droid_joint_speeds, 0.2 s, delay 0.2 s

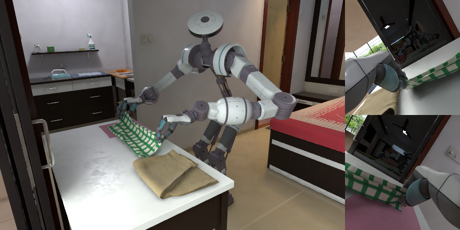R joints 68 35 -59 117 -13 -71 69, 780 -44 932, 61 4 -79, 79 0 61, 0, tips 21 49 154, 30 64 155, 5 60 154. L joints 38 65 -20 114 8 -33 62, 770 419 935, 61 -5 -79, -79 -1 -61, 0, tips 19 -48 154, 31 -64 155, 8 -61 155. Torso joints 437. Base. Camera 1290 1363 1394, -51 -81 -30, -84 54 -3

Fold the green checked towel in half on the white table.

[-0.19, 0.04, -0.09, 0.09, -0.42, -0.01, 0.12, 1.00, 0.000, 0.000, 0.000, 0.000, 0.000, 0.000, 0.000, 0.000, 0.000, -0.45, -0.20, 0.31, 0.08, -0.56, 0.14, 0.22, 1.00, 0.000, 0.000, 0.000, 0.000, 0.000, 0.000, 0.000, 0.000, 0.000, 0.005, 0.000, 0.000, 0.00]
